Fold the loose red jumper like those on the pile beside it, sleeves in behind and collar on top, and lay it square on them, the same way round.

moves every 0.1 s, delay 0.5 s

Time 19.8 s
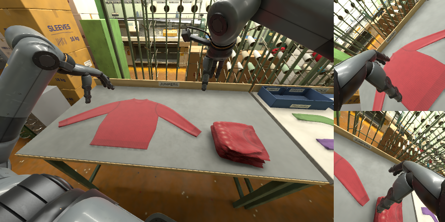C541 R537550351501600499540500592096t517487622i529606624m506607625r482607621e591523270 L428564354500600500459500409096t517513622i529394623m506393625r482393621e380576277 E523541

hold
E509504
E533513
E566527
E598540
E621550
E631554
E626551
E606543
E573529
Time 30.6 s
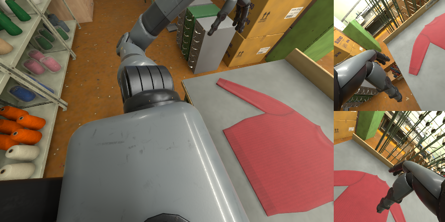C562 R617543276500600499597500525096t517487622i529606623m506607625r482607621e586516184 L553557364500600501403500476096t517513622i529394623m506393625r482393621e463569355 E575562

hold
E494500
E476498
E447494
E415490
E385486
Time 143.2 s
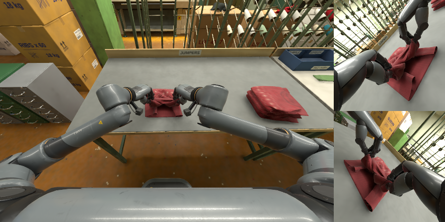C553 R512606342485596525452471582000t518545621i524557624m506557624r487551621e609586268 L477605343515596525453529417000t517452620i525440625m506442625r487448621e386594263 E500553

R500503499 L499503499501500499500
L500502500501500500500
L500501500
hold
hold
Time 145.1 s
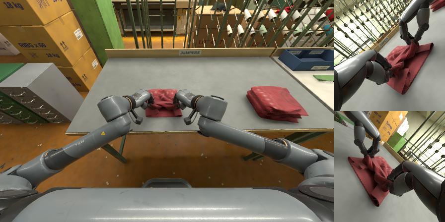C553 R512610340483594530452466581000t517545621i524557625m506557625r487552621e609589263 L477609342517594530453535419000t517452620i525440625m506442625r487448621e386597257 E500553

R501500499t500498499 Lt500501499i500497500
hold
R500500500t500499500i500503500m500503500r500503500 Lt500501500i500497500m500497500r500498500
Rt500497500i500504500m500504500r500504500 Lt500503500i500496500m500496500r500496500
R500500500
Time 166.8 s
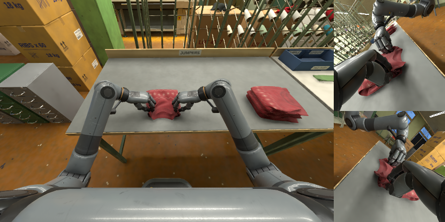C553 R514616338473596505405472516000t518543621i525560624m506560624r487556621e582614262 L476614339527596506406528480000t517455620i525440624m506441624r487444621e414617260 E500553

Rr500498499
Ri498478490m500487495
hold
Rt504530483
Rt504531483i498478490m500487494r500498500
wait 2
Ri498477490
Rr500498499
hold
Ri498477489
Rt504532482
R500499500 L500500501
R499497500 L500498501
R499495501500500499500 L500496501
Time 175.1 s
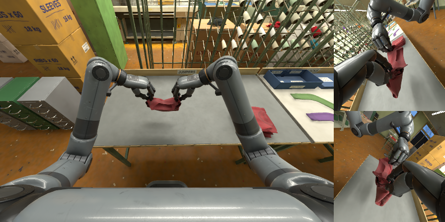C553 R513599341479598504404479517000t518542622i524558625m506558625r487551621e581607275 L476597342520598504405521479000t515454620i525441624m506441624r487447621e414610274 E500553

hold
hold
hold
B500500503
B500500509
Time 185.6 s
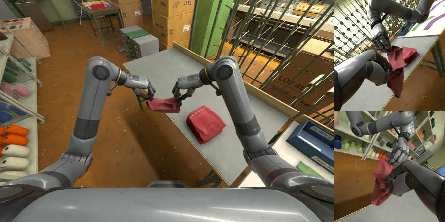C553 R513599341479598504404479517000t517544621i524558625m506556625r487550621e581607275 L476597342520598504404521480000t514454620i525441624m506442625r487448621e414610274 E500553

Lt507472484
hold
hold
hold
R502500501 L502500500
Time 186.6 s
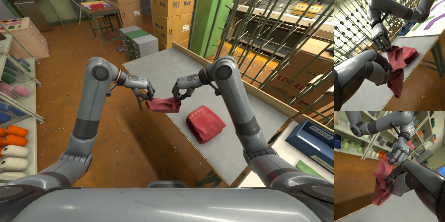C553 R513599342480598504404479517000t517544621i524558625m506556625r487550621e582607275 L476597342520598504404521479000t514454620i525441625m506442625r487448621e414610274 E500553

R517501509500496500500 L517501503501495500500
R518501510500495500500 L518502502501495500500
R517502510500495500500 L518502502500496500500
R517502510500495500500 L518502503500496501500
R518502511500495500500 L519502504500495500500
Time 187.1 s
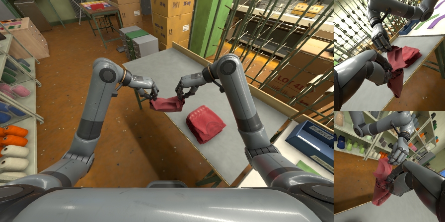C553 R519599345479598503403479511000t517544621i524558625m506556625r487550621e583605277 L482598343520598505406521473000t514454620i525441625m506442625r487448621e416610275 E500553

R519502512500494500500 L521503504500494500500r500501500
R521503513500494500500e508486510 L523504504501493500500
R523504514500493499500e512482510 L524504505501493500500
R524504514500493499500e512480511 L526505505500493500500
R524504515500493500500e512477511 L527505505500492500500
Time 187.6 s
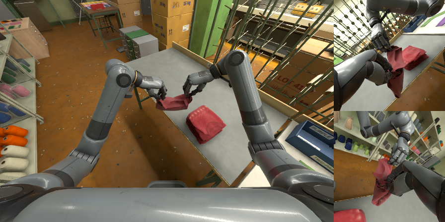C553 R529600350479598500402479501000t517544621i524558625m506556625r487550621e585601280 L492599345520598507409521465000t514454620i525441625m506442625r487448621e420611277 E500553

R523505515500493500500e508479511 L527505505501492500500
R523505514500493500500e505480512 L526505504501493501500
R521505512500493500500e505480511 L523506503500493501500
R519505510501494500500e506480509 L522505503500494500500e509498505
R517505509501495500500e504481508 L521505502501494499500e502496507
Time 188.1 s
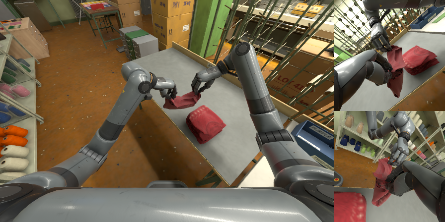C553 R541603358479598497403479488000t517544621i524558625m506556625r487550621e591591285 L506601347518598509414521453000t514454620i525441625m506442625r487449621e428612279 E500553

R516504508500495499500e500484509 L519505501501494500500e503496506
R516504507500494499500e498485510 L518504501501494500500e504495508
R516504507500494500500e499484509 L519504502500495500500e503494509
R516504506500495500500e497486509 L518505501500495500500e505495508
R515505505501496499500e496487508 L518505500500495500500e504495507
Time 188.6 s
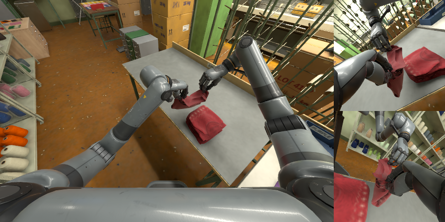C553 R553606364479598495405479477000t517544621i524558625m506556625r487550621e593581291 L519604349517598512421521442000t514454620i525441625m506442625r487449621e433611282 E500553

R513505504501496499500e496488507 L516504499501496500500e501493508
R512504502500496500500e497490506 L513505498501496500500e502495506
R509505500e498495503 L510505497e502498503
R507505498500499499500 L509505495500499499500e501498502
R505506496 L507505494e498498502
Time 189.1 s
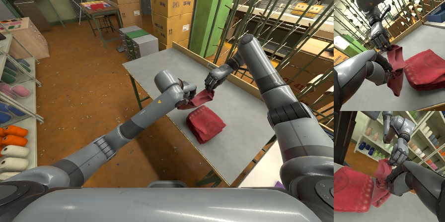C553 R562609368480598493408479467000t517544621i524558625m506556625r487550621e592573296 L530607349515598513427520435000t514454620i525442625m506442625r487449621e436607286 E500553

R504506495 L505506494e496498502
R504506494 L504506493500500500500e498500500
R504506494 L503506494e500502498
R504507493 L504507493
R504506494500499501500 L504507493
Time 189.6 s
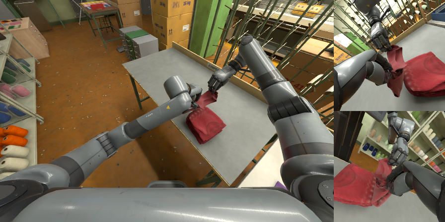C553 R567612367481598492409479463000t517544621i524558625m506556625r487550621e592571297 L535610348515598515430521432000t514454620i525442625m506442625r487449621e436606288 E500553

R504506493 L503507494
R504506493500500500500 L504507494
R505507493 L505507493m500513494
R505507492 L505506492
R505507492 L505507491
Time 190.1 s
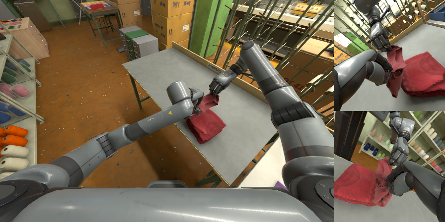C553 R569615364481598492409479463000t517544621i524558625m506556625r487550621e595573294 L538614344515598514430521432000t514454620i525442625m506442625r487449621e436607287 E500553

R506508491 L506508491i498523490
R506507491 L506508491e500501499
R506507491 L505508491e498498502
R505507491 L505507492t508471484e497497503
R505507492 L505506492i498523489e498497503
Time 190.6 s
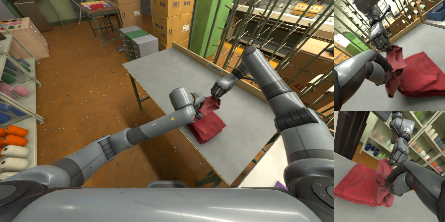C553 R571619360481598492409479463000t517544621i524558625m506556625r487550621e598576290 L540618340515598514430521432000t514454620i525442625m506442625r487449621e437609285 E500553

R505506493 L504505493
R504504494 L504505494m500514493r500501500
R503503496 L503504495t508471483i498524489
R502502497 L502502497
hold
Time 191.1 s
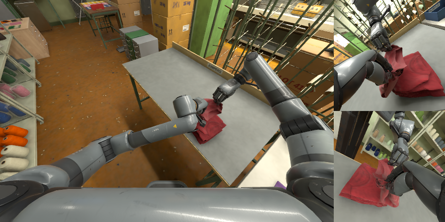C553 R574624355481598492409479463000t517544621i524558625m506556625r487550621e601578285 L543622335515598514430521432000t514454620i524442625m506442625r487449621e436608286 E500553

hold
hold
hold
R500501499 L500501498
R501503498 L501503497
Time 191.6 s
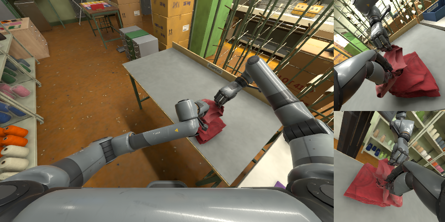C553 R576625353481598492409479463000t517544621i524558625m506556625r487550621e603579283 L545624333515598514430521432000t514454621i525442625m506442625r487450621e437609285 E500553

R503505495 L503505495
R505507493 L504507494
R506509492 L505508493e499498503
R505509492 L506509492e497494508
R505510492 L505510492e499497504
R505510493 L505510492e502501499
R505510493 L504510492
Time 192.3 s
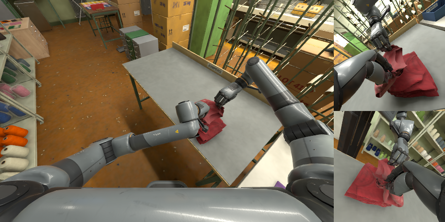C553 R577627352481598492409479463000t517544621i524558625m506556625r487550621e604580281 L546625332515598514430521432000t514454621i525442625m506442625r487450621e438610283 E500553

R504509494 L504509493
R503508495 L503509495
R503508496 L503508496
R502508496 L502509496
R502509496 L502509496
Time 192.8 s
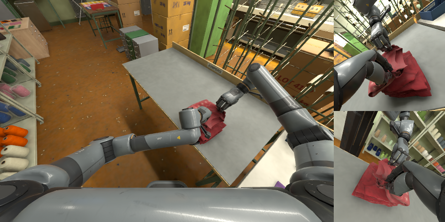C553 R580632347481598492410479463000t517544621i524558625m506556625r487550621e605582277 L548631328515598514430521432000t514454621i525442625m506442625r487450621e437609284 E500553

R502509496 L502509496
R502509496 L502509496
R502508497 L502509496500500501500
R502508497 L502508497
R502507498 L501507498
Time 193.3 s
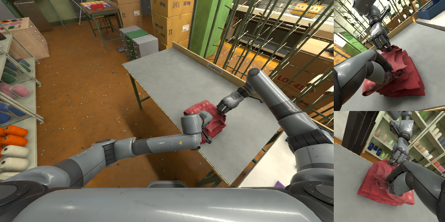C553 R581637345481598492410479463000t517544621i524558625m506556625r487550621e606583275 L550636325515598514430521432000t514454621i525442625m506442625r487450621e438611282 E500553

R501506498 L501508498
R501505498 L501508498
R501505499 L501508498
hold
L501508498
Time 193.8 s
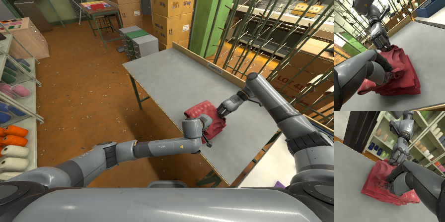C553 R582642343481598492410479463000t517544621i524558625m506556625r487550621e606585275 L551639324515598515430521432000t514454621i525442625m506442625r487450621e439612281 E500553

R502504499 L502508498
hold
L501508499
hold
R501503499
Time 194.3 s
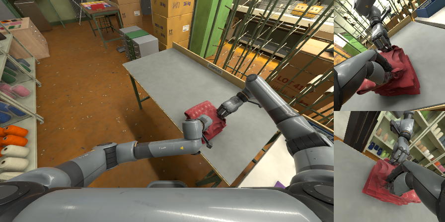C553 R583642343481598492410479463000t517544621i524557625m506556625r487550621e606585275 L551640324515598516430522432000t514454621i525442625m506442625r487450621e439612281 E500553

R501502499 L501506499
R501500499 L501503499
R501499499e503496499 L501500499
R501498500 L501498499499500500500
R501498500 L500498499
R501498500
Rt504524488i498481492m500490495r500501500 L499499499t506478489i498519492m500511495r500498500
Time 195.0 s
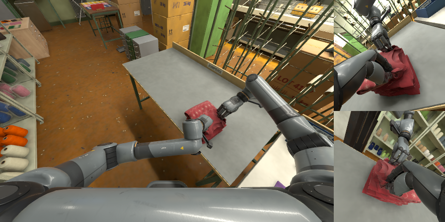C553 R583642343481598492410479463000t517544621i524557625m506556625r487550621e606585274 L552639323515598515430521432000t514454621i525442625m506442625r487450621e439612281 E500553

R502500500t501508497i499491497m500496498r500505500 L499499499t504494498i499510496m500505497r500495500
R503500501501500499500t500491502i500502500m500504500r499508500 L498500498t503511502i500499499m500497499r499492500
R503500501i500500499m500501500 L498500498499500501500t503510503i500501500m500500499
R503499501t500486502i501506500m500507500r499509500 L498500498t503516503i501495500m500495499r499491500
R503499502t500493501i500502500m500502500r500503500 L498499497t502511502i500497500m500497500r500495500
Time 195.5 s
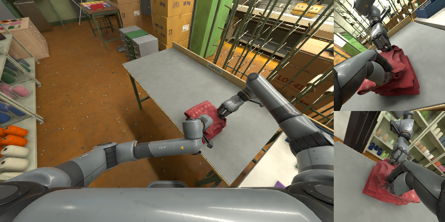C553 R583641343481598492410479463000t517544621i524558625m506556625r487550621e607584274 L551638323515598515430521432000t514454621i525442625m506442625r487450621e439612281 E500553

R503500502500500499500t500492500i501507500m500506499r499507500 L497500497t501511500i501491499m500492500r499492500
R502500502t500499500i500501500m500501500r500502500 L497500498499500501500t500501500i500498500m500499500r500498500
R502499501500500499500t500495500i501506500m500506500r499507500 L497500498t499503499i501495500m500495500r499494500
R503500501501500499500t500499500i500502500m500502500r500502500 L498499498t499500500i500498500m500498500r500497500
R504500501t500493500i501507500m500507500r499507500 L498499497499500501500t499507500i501493500m500492500r499491500
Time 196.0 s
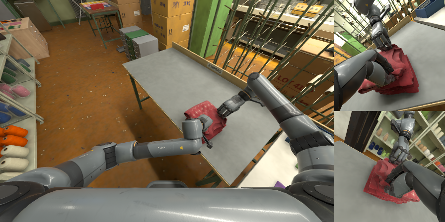C553 R585641344482598493409480463013t517532624i525561625m506561625r486561621e606583275 L550638322514598514430520432015t517469624i525439625m506438624r486439621e438612281 E500553

R503499501500500499500t500499500i500501500m500501500r500501500 L498499497t500502500i500498500m500498500r500498500
R502497501500500499500t500494500i501506500m500506500r499506500 L498497498t500506500i501494500m500494500r499494500
R502495501t500499500i500501500m500501500r500501500 L497496499500500501500t500501500i500499500m500499500r500499500
R502492501501501499500t500493500i501507500m500507500r499507500 L498492499499500501500t500506500i501494500m500494500r499494500
R501489500t500499500i500501500m500501500r500501500 L499489498t500502500i500499500m500499500r500498500e500496506
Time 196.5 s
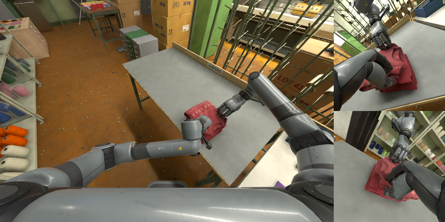C553 R586641344483598493409482463023t517527624i525567625m506567625r486567621e606583275 L548638320513598512429518431026t517474624i525432624m506432624r486432621e437612280 E500553

R501487500500501499500t500494500i501506500m500506500r499506500 L499487497499500501500t500505500i500495500m500495500r500495500
R502487500500502499500t500499500i500501500m500501500r500501500 L499486498t500501500i500499500m500499500r500499500
R502486501501502499500t500494500i500505500m500505500r500505500 L499486498499500501500t500504500i500496500m500496500r500496500
R503487500501502499500t500498500i500501500m500501500r500501500 L497487497499500501500t500502500i500499500m500499500r500499500
R504488500500502499500t500495500i500504500m500504500r500504500 L495488497499500501500t500504500i500497500m500497500r500497500
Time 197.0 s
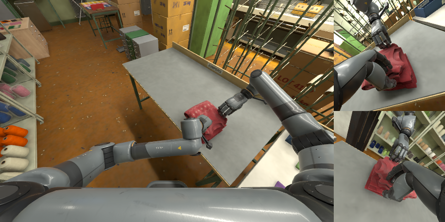C553 R587637345485599494408484463036t517521624i526573625m506573625r485574621e608581275 L547635319512599511429516431039t517480624i526426625m506426624r485426621e437611281 E500553

R505489500500502499500t500499500i500501500m500501500r500501500 L493489497499500501500t500502500i500499500
R508488500500503498500t500497500i500503500m500503500r500503500 L490489497499500501500t500503500i500497500m500497500r500497500
R510488499500504498500t500499500i500501500r500501500 L486489497499500501500i500498500
R511488498501505499500t500497500i500503500m500503500r500503500 L483489496499500501500t500502500i500497500m500498500r500498500
R512489497501505499500t500498500i500501500m500501500r500501500 L481490496499500501500
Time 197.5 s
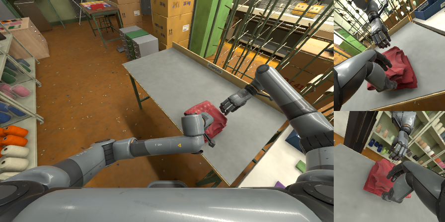C553 R589630345487599495407486466044t517516624i526577625m506577625r485577621e610579273 L546627318510599510429514431045t517484624i526422625m506423625r485422621e437610283 E500553

R513489497500505499500t500497500i500503500m500502500r500503500 L480490495498500502500t500502500i500498500m500498500r500498500
R514489497500506498500 L479490496m500498500r500498500
R513490496500506498500t500498500m500502500 L478490497499500501500t500502500i500499500r500498500
R513490495500506499500i500501500m500502500 L477492496499500501500t500502500i500499500m500498500r500498500
R512491494501505499500t500498500i500501500r500501500 L477492496499500502500i500499500
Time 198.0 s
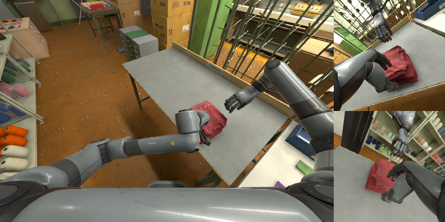C553 R595624344489599497404489474051t517513624i527580625m506581625r484581621e613575270 L538622316508599508429512431052t517487624i527419625m506419625r484419621e432610283 E500553

R511491493501505498500i500502500m500502500r500502500 L478492497498500502500t500502500i500498500m500498500r500498500
R511492492500506498500e508489487 L478493498r500499500e483495497
R511492492500506498500t500498500i500502500m500502500r500502500 L476494499498500502500i500498500r500499500
R511492490500506498500 L473494500m500499500r500499500
R511492488500507498500 L472494500498500502500t500501500m500499500
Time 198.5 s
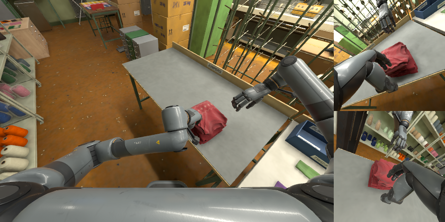C553 R602618342492600499402492484055t517511624i527582625m506583625r484583621e617572264 L525617314506600506429508431056t516490624i527417625m506417625r484417621e423609281 E500553

R512493486500507498500i500501500m500501500r500501500 L471494500498500502500i500499500r500499500
R512493487500507498500t500499500i500501500 L472494500498500502500t500502500i500499500m500499500r500499500
R511494489500506498500i500501500m500501500 L475495501r500499500e493507482
R509495490500505498500 L479496501499500502500e518528467
R507497492500504499500 L484498500e530531465
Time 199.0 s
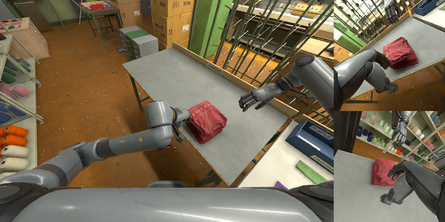C553 R608614337496600500400496496060t516509624i527585625m506585625r484585621e621566255 L511613314503600503428504430059t516491624i527415625m506415624r484415621e413607278 E500553

R506498495 L489499499499500501500e525521475
R503499498500501500500 Le514510488
L498500501
hold
hold
